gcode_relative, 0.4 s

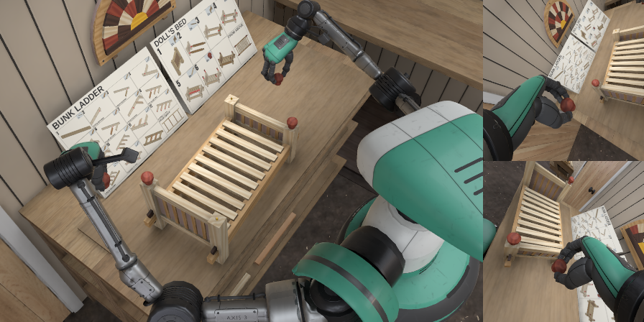R 585 -303 276, 0 0 -100, 26 96 0, 25, tips 16 25 124, 24 66 125, 7 65 125, -10 43 56, -22 42 51. L 553 345 465, 1 -1 -100, -85 53 -1, 25, tips 15 -25 124, 24 -66 125, 6 -64 125, -10 -43 56, -22 -42 51. Base. Camera -53 544 1320, 39 -42 -82, -73 -68 0

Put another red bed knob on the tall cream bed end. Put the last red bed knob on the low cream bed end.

T1 G91 G1 X0.0 Y0.0 Z0.0 A0.0 B0.0 C0.0 S10.0
T2 G91 G1 X-0.1 Y-0.3 Z0.1 A0.0 B0.0 C0.0 S9.5
M100 (base) 6.2 -78.6 12.5
